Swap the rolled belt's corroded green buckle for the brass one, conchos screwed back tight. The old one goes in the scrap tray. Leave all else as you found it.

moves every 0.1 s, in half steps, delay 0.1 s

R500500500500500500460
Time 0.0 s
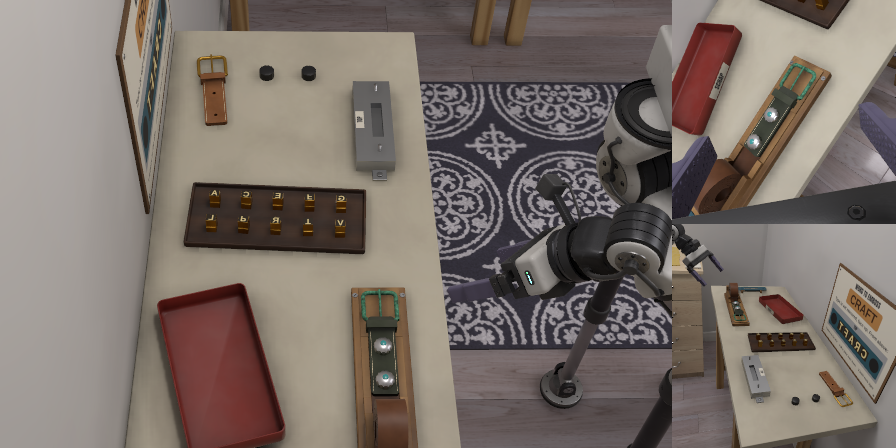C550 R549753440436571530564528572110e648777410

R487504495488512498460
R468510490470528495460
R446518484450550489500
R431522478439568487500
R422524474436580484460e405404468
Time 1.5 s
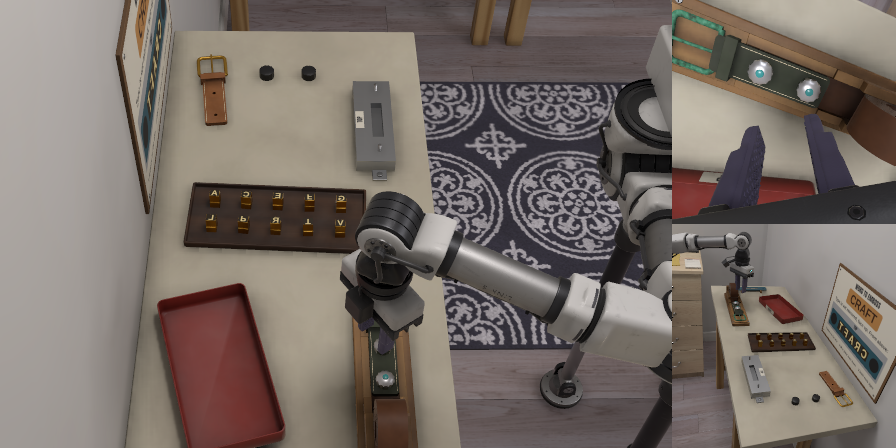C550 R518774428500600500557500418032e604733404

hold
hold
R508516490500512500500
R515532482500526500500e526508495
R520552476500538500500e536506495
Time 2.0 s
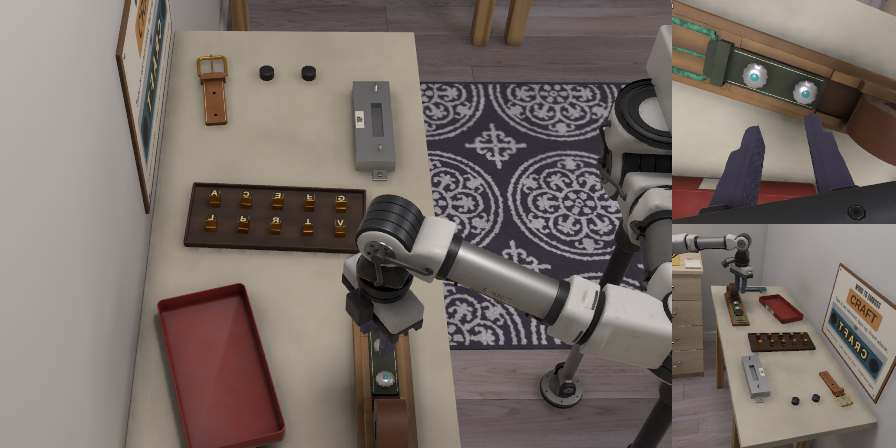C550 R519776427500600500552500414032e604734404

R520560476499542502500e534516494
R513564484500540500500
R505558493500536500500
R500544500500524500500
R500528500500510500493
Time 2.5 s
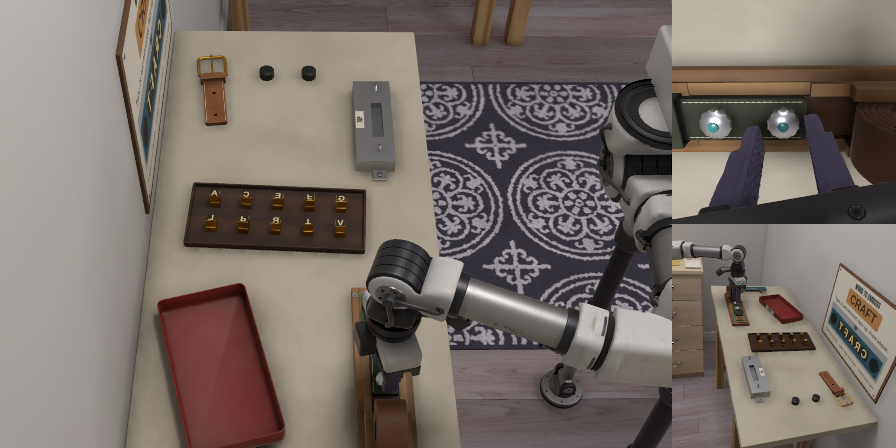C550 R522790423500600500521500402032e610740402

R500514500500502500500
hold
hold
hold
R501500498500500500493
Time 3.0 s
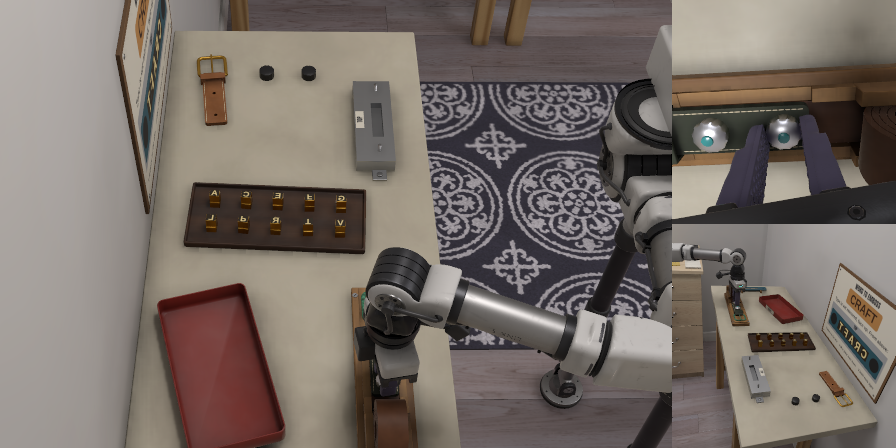C550 R522793423500600500519500402026e610742401

hold
hold
R500500500
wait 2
R500500500500452500500
R500500500500404500500
R500500500500376500500
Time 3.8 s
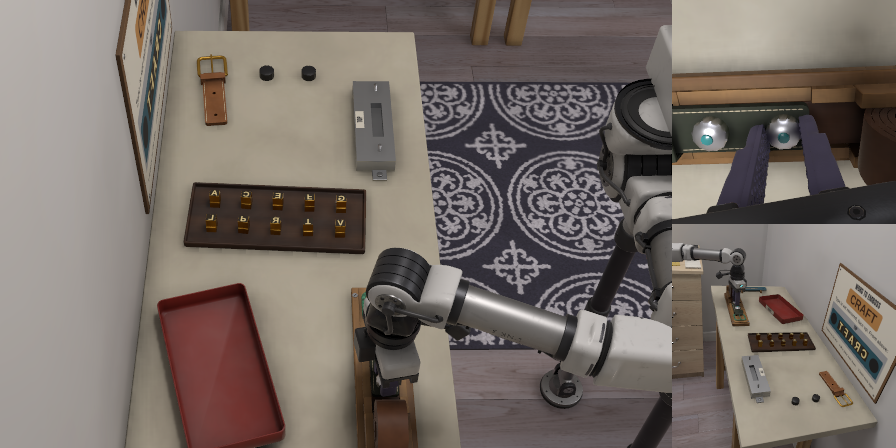C550 R522793423500600500528500404025e610741402

R500500500500376500500
R500500500500376500500
R500500500502374501500
R499498502503374499500
R499498502503374499500
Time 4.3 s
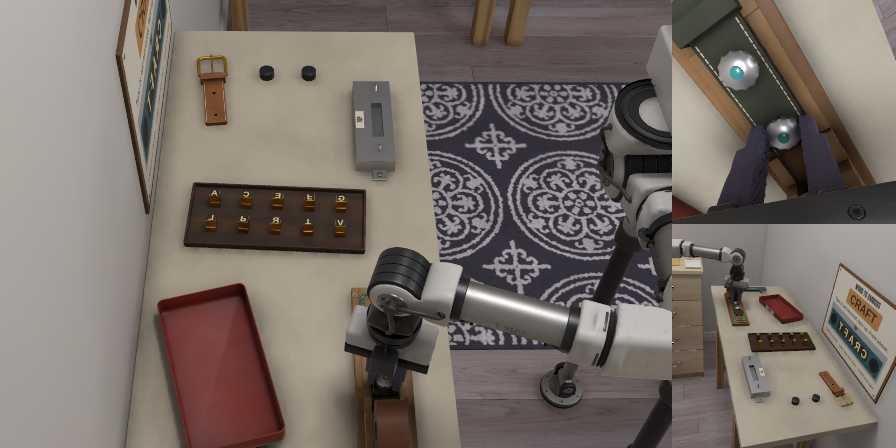C550 R522793423500600500598500480025e611735403

R497498501500376500500
R498498499500376500500
R498498499500376500500
R498498499500374500500e498482506
R498498499500374500500e499494502
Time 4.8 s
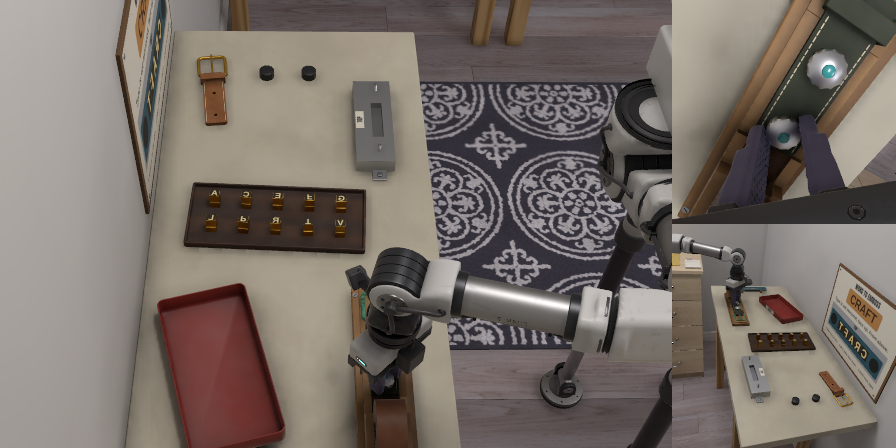C550 R523793423500600500563500578025e611728405

R498498499500374500500
R498498499500376500500e500500500
R498498499500376500500e501504498
R498500499500374500500e500498500
R498500499500374500500e501504498
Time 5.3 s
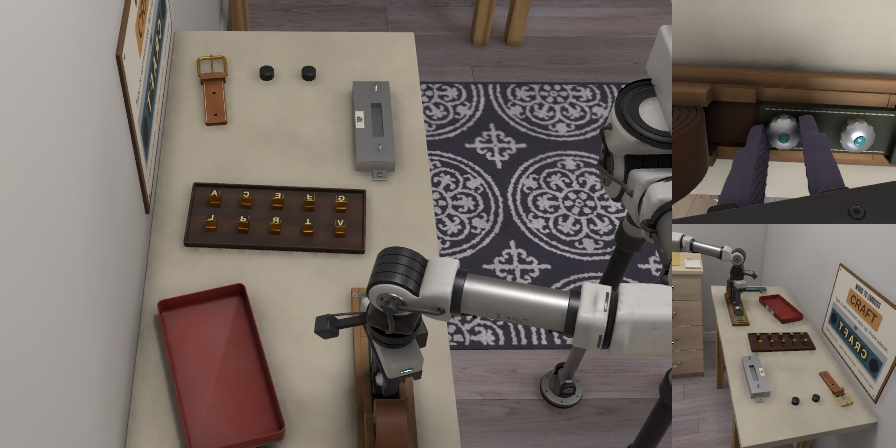C550 R523793423501600500460500592025e611727405

R498498499500374500500
R498498499500376500500e501506498
R498498499500376500500e501506498
R498498499500376500500
R498498499500374500500e500500500
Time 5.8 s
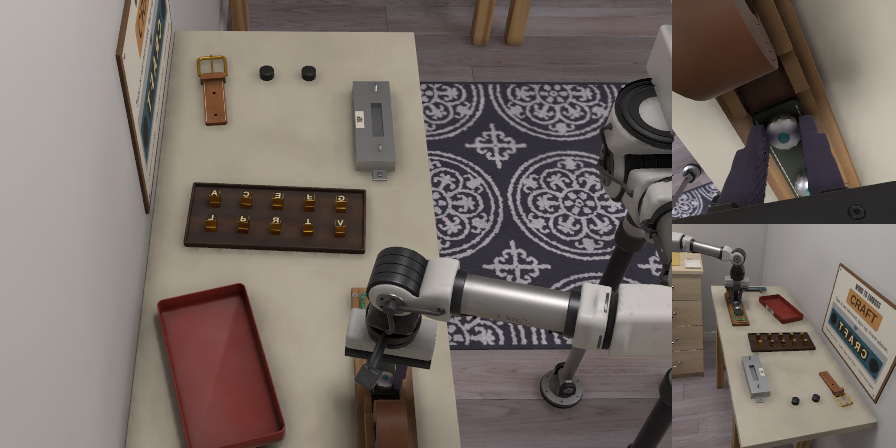C550 R522793423500600500400500507025e611727405

R498498499500382500510e501506498
R500498500500424500507
R500498500500468500500
R500500500
hold
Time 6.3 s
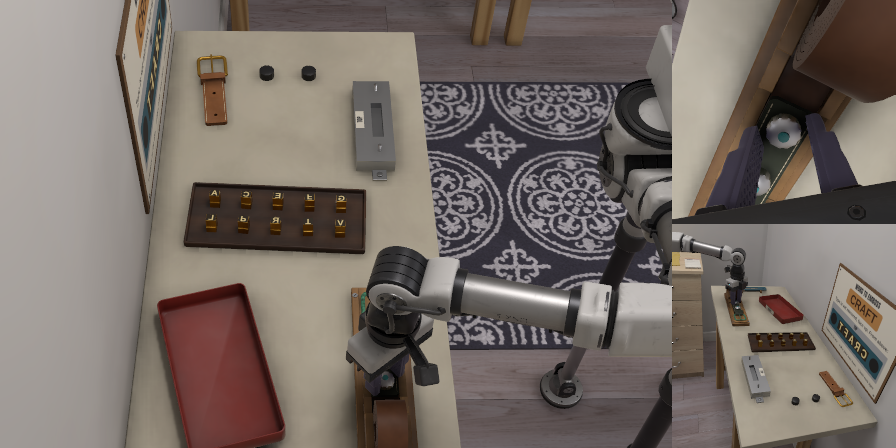C550 R522793423500600500424500435035e611726405

hold
hold
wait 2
R500500500500548500500
R500500500500598500500
R500500500500624500500
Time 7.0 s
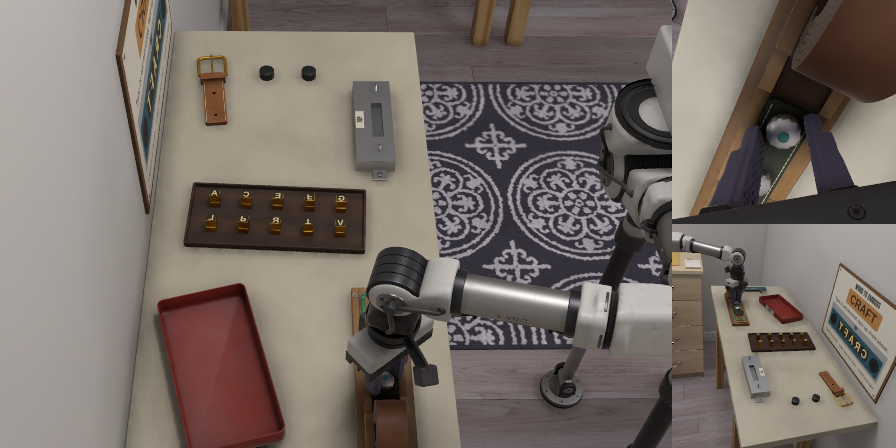C550 R522793423500600500418500443032e611727405

R500502500499624502500
R500500500499624502500
R502500501500624500500
R500500500500626500500e497534492
R500502500499626502500
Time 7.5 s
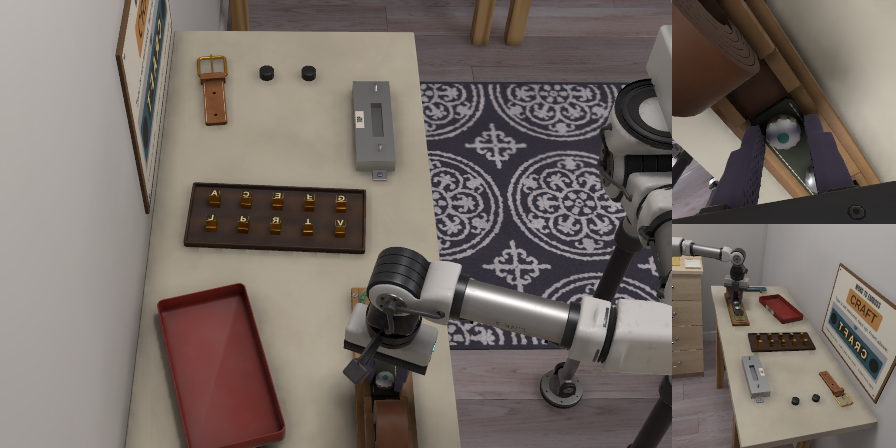C550 R522793423500600500411500546032e611734403

R500502500499624502500
R501500498498624499500
R500500500500624500500
R500502500500626500500
R500502500499626502500
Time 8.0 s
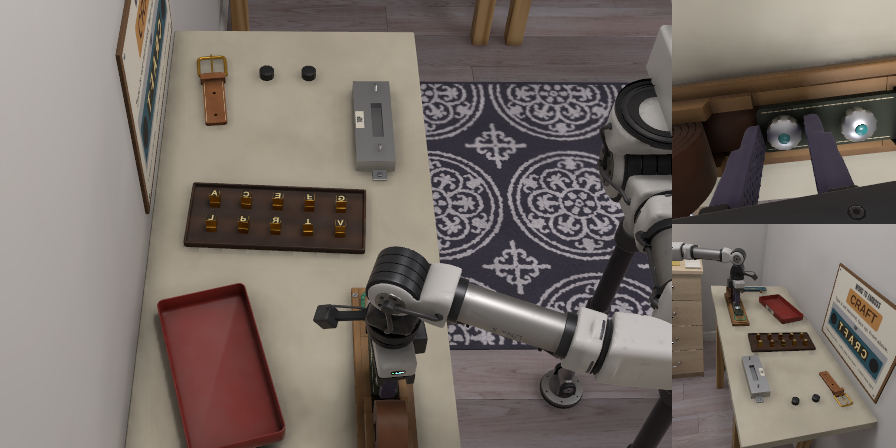C550 R522793423500600500499500600032e610741402

R500500500499626502500
R502500501500624500500
R501500498500624500500
R500500500500624500500
R500500500500624500500
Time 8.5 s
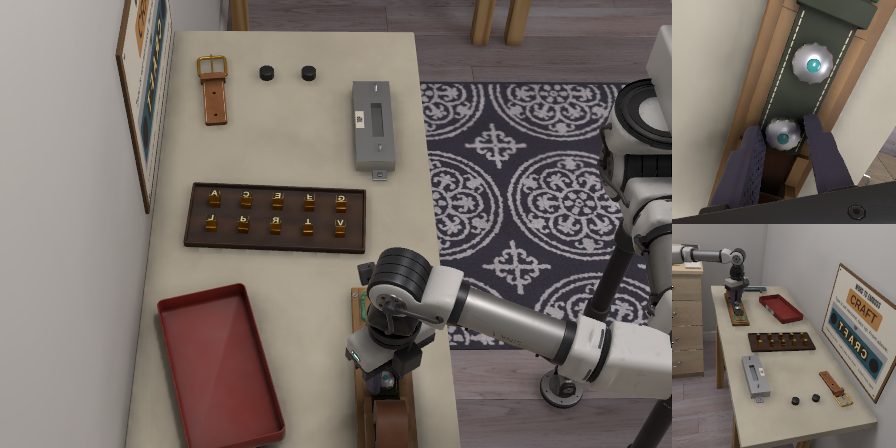C550 R522793423500600500588500547032e610746401

R500500500499626502500
R500502500499626502500e502494501
R500502500500626500500
R500500500498624499500e500494500
R500500500500624500500
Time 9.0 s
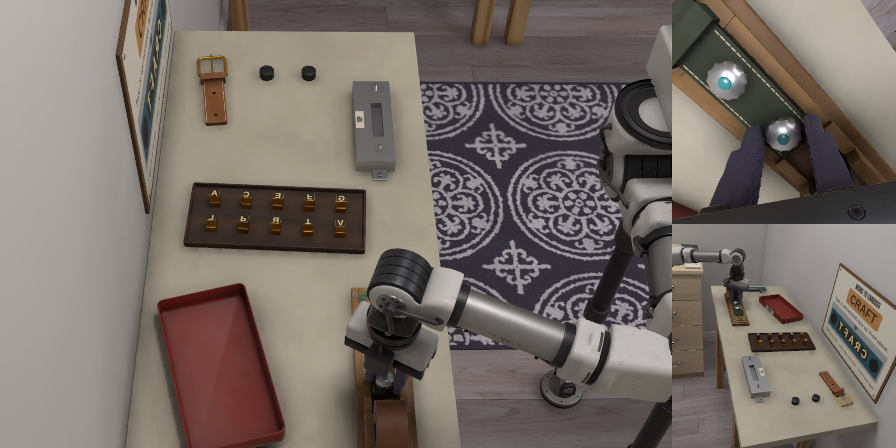C550 R522793423500600500582500443032e609747401

R500500500499616502496
R500500500500576500500
R500500500500532500500
hold
hold
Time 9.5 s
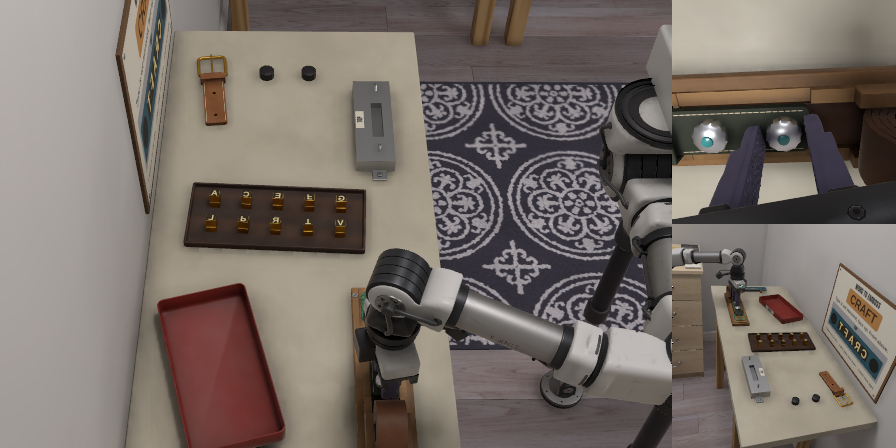C550 R522793423500600500519500402032e609749401

R500500500500500500496
hold
R500500500500500500496
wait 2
R500500500500492500500
R500500500500452500500
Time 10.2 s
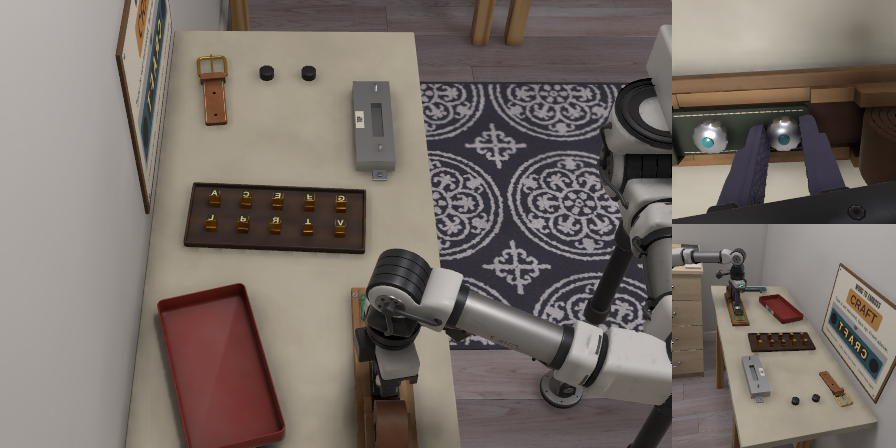C550 R522793423500600500519500402025e609749401

R500500500500406500500
R500500500500380500500
R500500500501376498500
R500500500501376498500
R500500500501376498500
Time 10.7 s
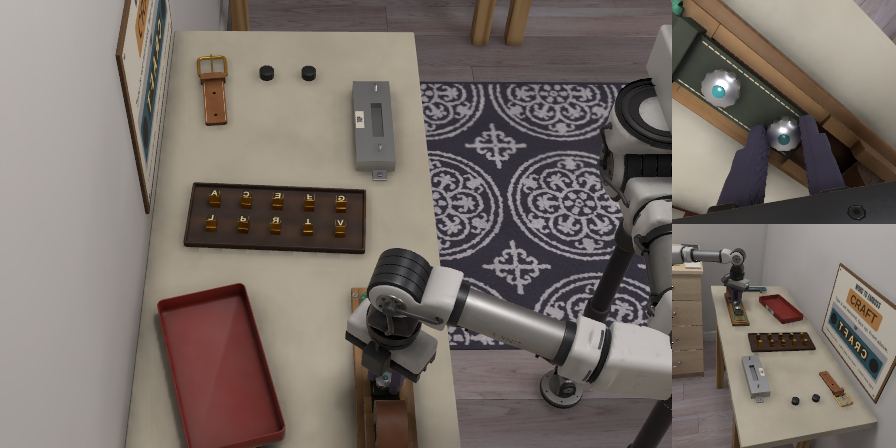C550 R522793423500600500586500450025e610746401

R500500500500374500500
R500500500500374500500
R500500500500374500500
R500498500501376498500
R500498500501376498500
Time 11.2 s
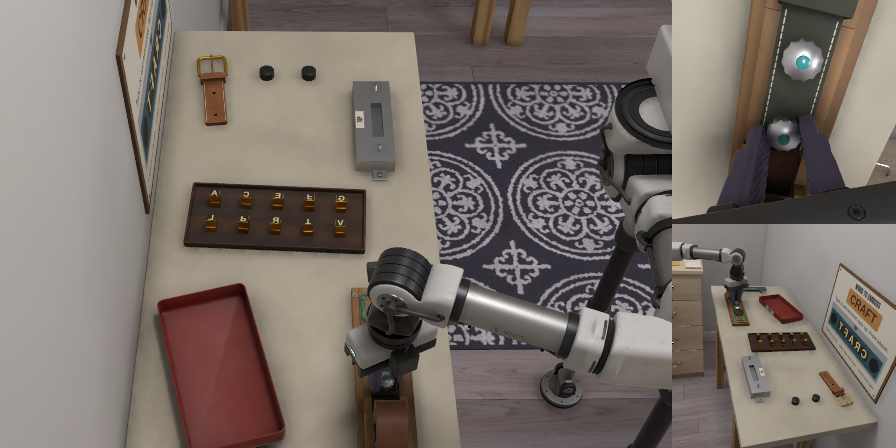C550 R522793423499600500590501544025e610740402

R500498500501376498500
R500498500500374500500e500480504
R500498500500374500500
R500498500502374501500
R499498502502376501500
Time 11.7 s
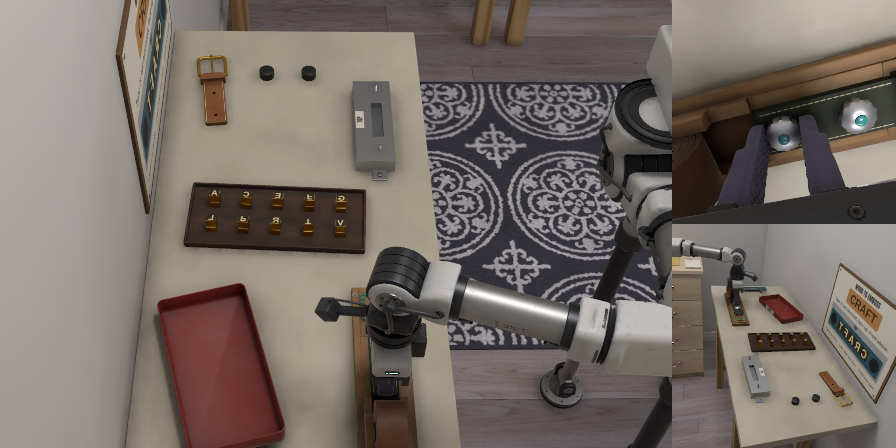C550 R522793423500600500491500600025e611734403

R499498502500376500500
R499498502500376500500
R500498500500374500500
R498498499500374500500e499494502
R498498499501374498500e498502499
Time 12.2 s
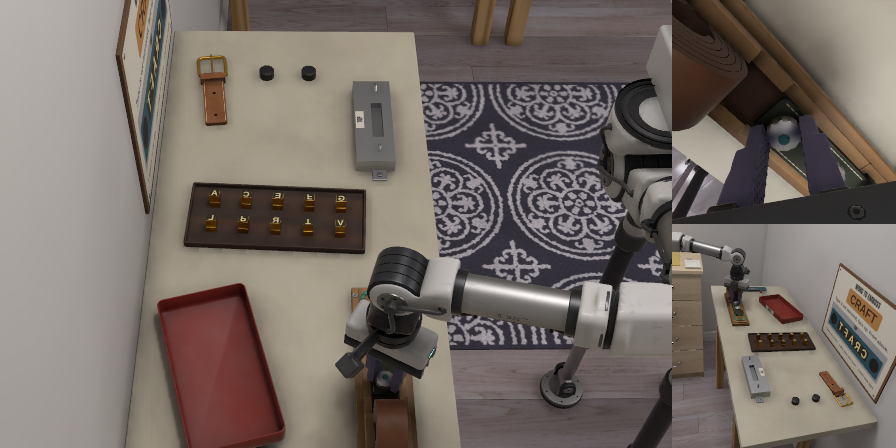C550 R522793423500600500408500538025e611726405

R498498499502376501500
R500498500500376500500e500502500
R498498499500382500510
R498500499500422500507e498502499
hold
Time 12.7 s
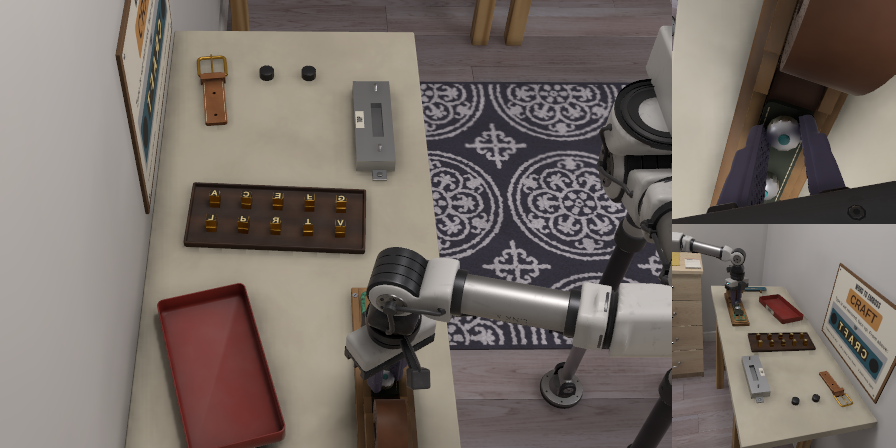C550 R522793423500600500421501439025e611727405

hold
R500500500500500500500
hold
hold
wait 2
R500500500500548500500
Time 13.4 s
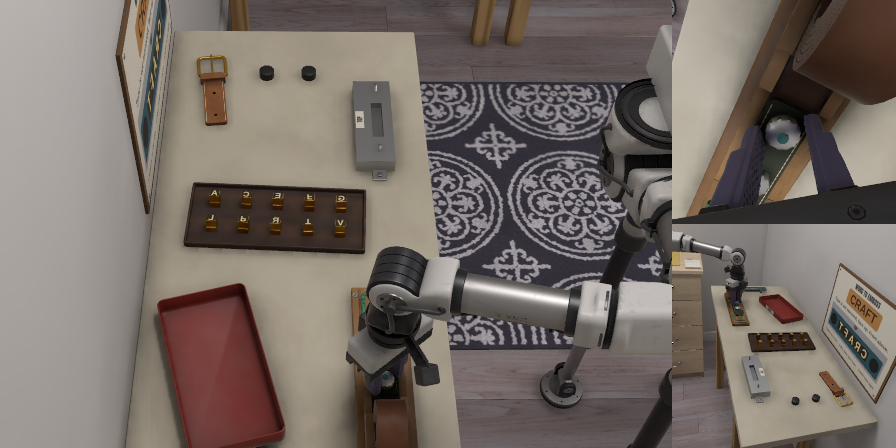C550 R522793423500600500424500435032e611726405

R500500500500598500500
R500500500500624500500
R502500501500624500500
R500500500500624500500
R500502500499624502500
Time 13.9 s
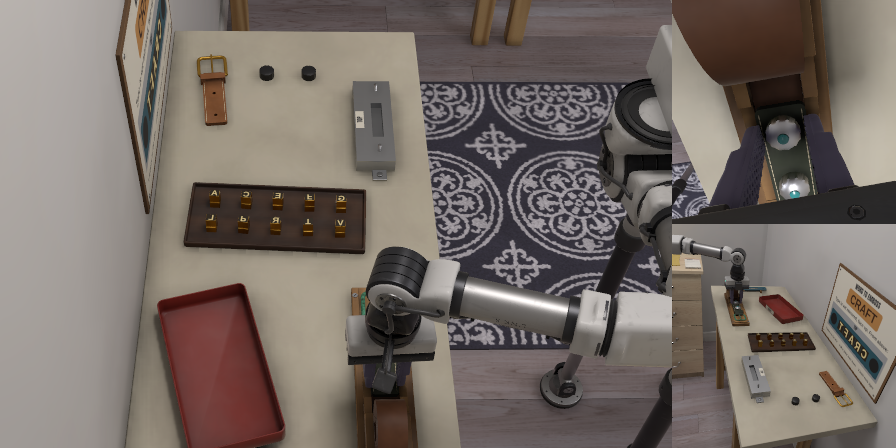C550 R522793423500600500400500504032e611731404

R500502500499626502500
R500500500500626500500e498532493
R500500500500626500500
R500500500500624500500
R503500499499624502500
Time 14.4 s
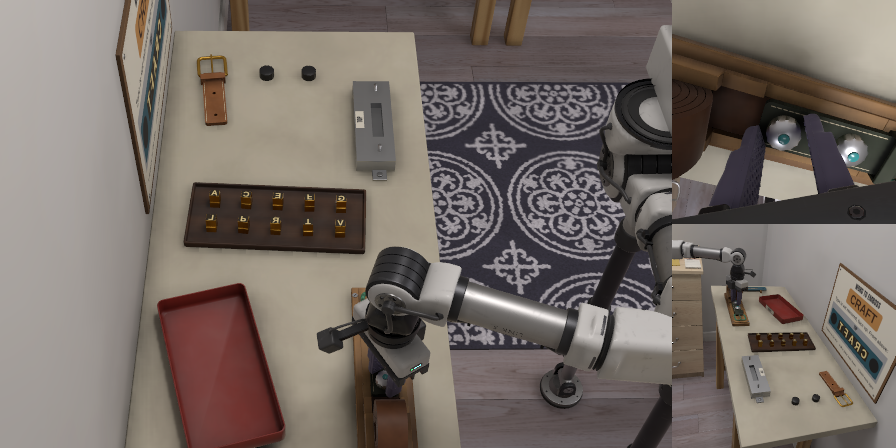C550 R522793423500600500458500591032e610739402

R500500500499624502500
R500502500500624500500
R500500500500626500500
R500500500500626500500
R500500500499624502500
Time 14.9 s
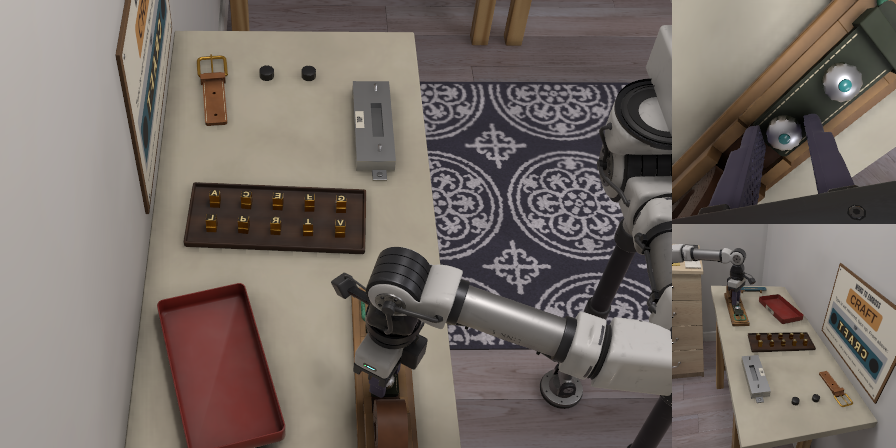C550 R522793423500600500561500580032e610744401

R500500500499624502500
R500500500500626500500
R500500500500626500500
R500500500499624502500e502492501
R500502500499624502500
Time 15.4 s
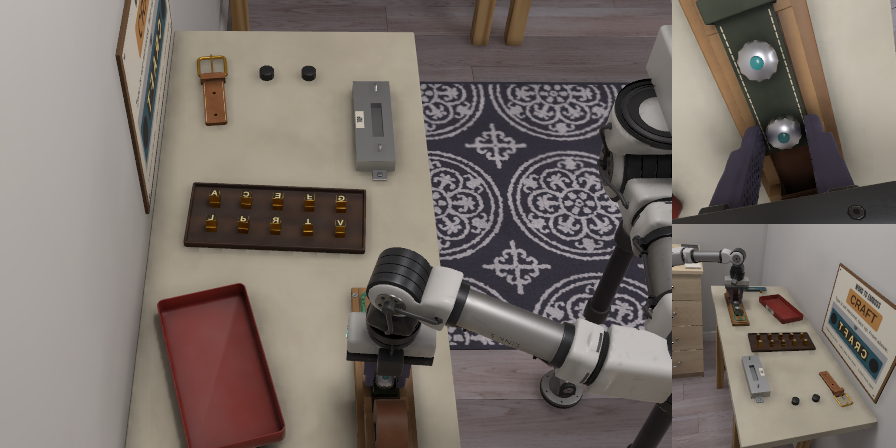C550 R522793423500600500599500483032e609748401

R500500500497624501500
R500502500500626500500
R500500500500618500496
R500500500500576500500
R500500500498532499500
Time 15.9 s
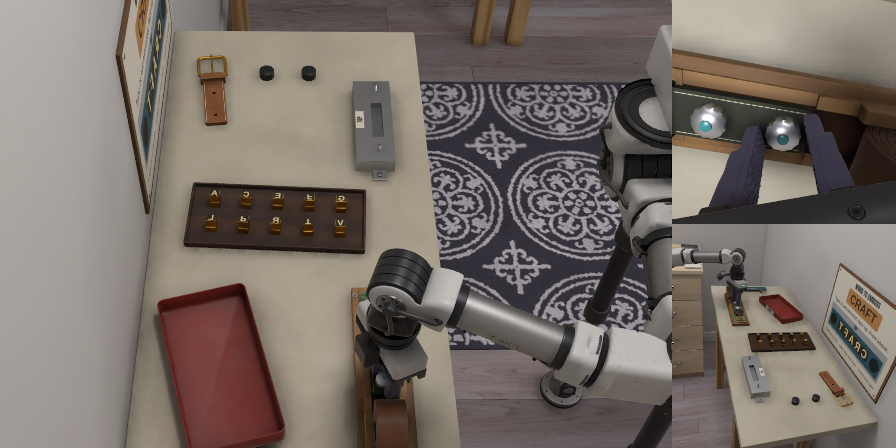C550 R522793423500600501532501405032e609749401

hold
R500500500500500500496
hold
R500498500500500500496
R500498500500500500500
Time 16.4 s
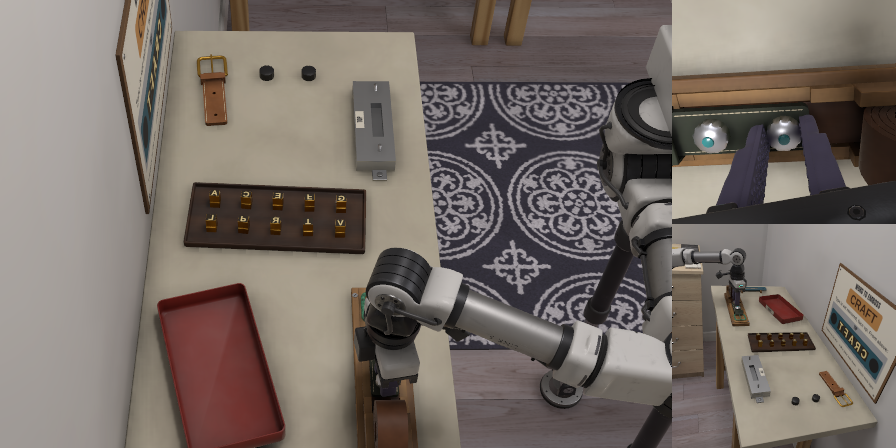C550 R522793423500600500518500402025e609749401

R500498500500492500496
R500498500500450500500
R500498500500406500500
R500498500500382500500
R500498500500376500500
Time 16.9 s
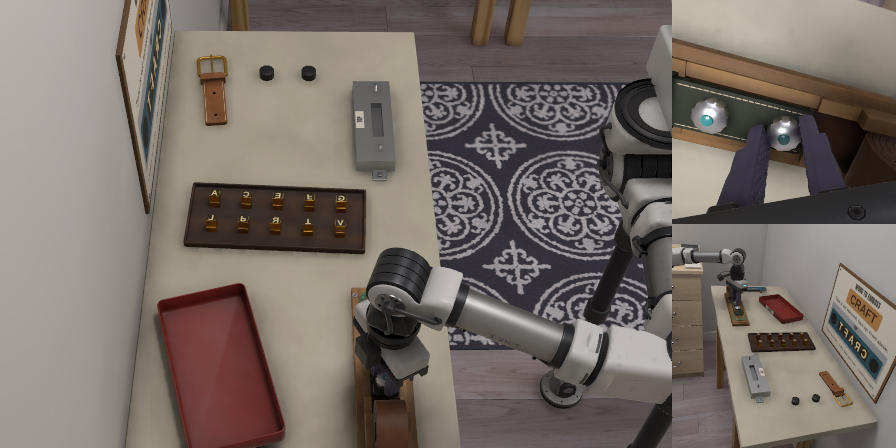C550 R522793423500600500557500418025e609748401

R500498500500374500500
R500498500500374500500
R500498500500376500500
R500498500500376500500
R500498500500374500500
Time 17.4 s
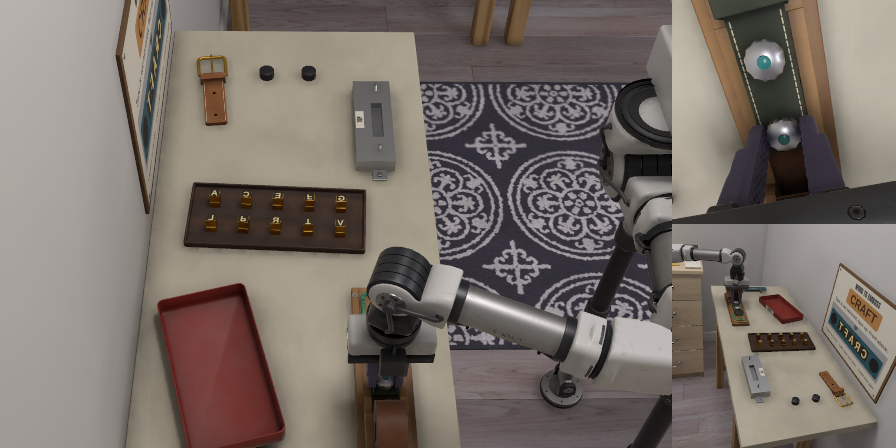C550 R522793423500600500599500513025e610743401

R500498500500374500500
R500498500502376501500
R500498500502376501500
R500498500501374498500
R500498500501374498500
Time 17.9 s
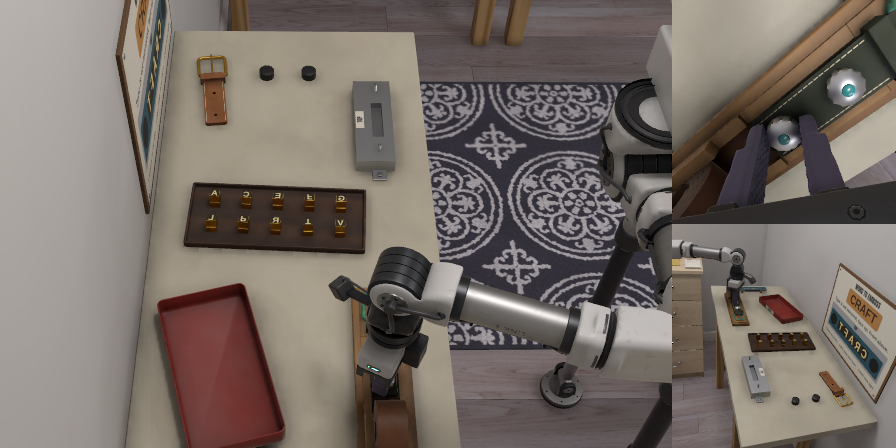C550 R522793423500600500535500594025e611737402

R500498500500376500500
R500498500500376500500
R500498500500374500500
R497498501500374500500
R499498502500376500500
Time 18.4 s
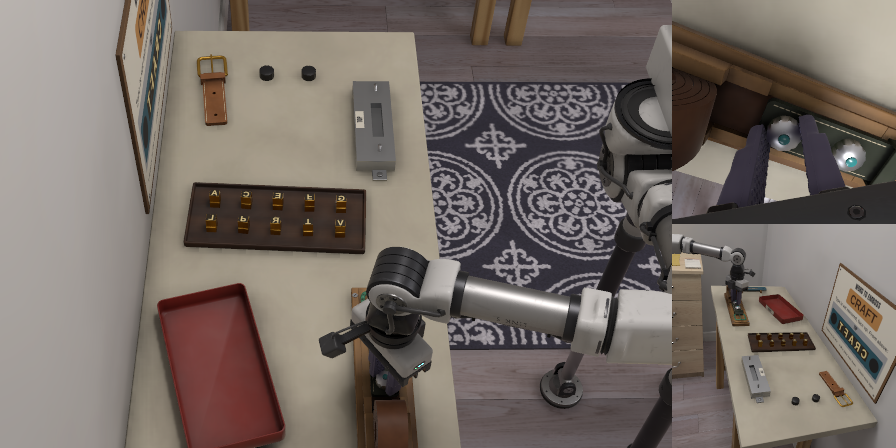C550 R522793423500600500432500574025e611729404

R500498500500376500500e499496502
R500498500500374500500
R498498499502374501500e501506498
R498496499500376500500e501504498
R498498499500384500510
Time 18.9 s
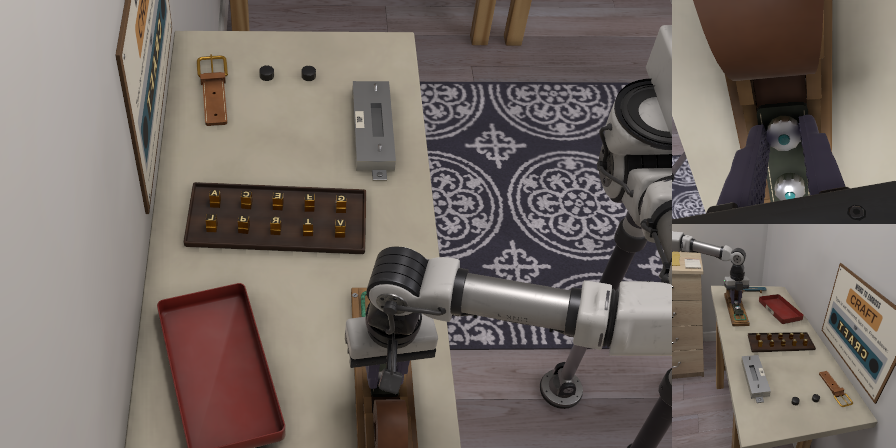C550 R522793423500600500403500474025e611726405

R498498499500424500507
R498498499500468500500
R500498500500494500500
hold
hold
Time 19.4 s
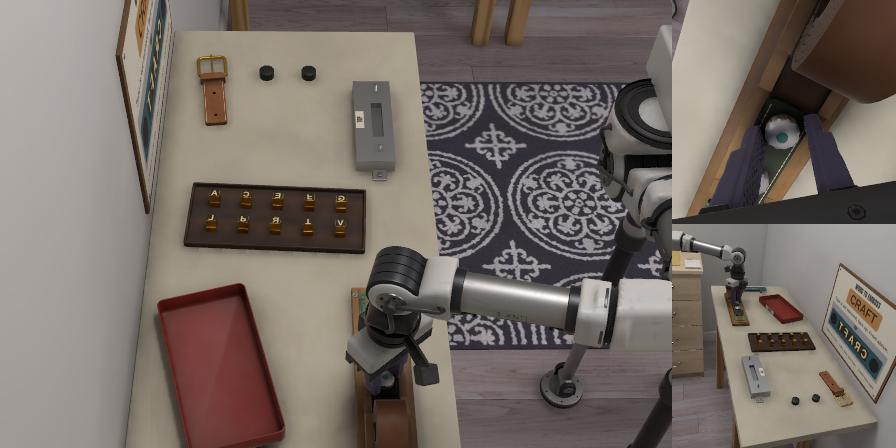C550 R522792423500600500424500435032e611725406

hold
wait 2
R500500500500548500500
R500500500500596500500
R500502500500622500500
R500500500499624502500e500538489
